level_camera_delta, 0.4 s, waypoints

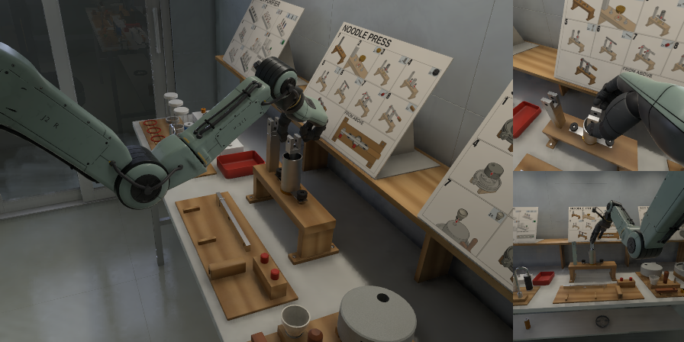R 110 466 1034, -19 89 41, 92 1 39, 43, tips 19 25 149, 30 87 150, 8 87 150, -13 49 80. Camera 746, 1 49 87, 100 -2 0

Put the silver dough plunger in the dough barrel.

R427493468497501499488t501507499i500495500m500495500r500500499
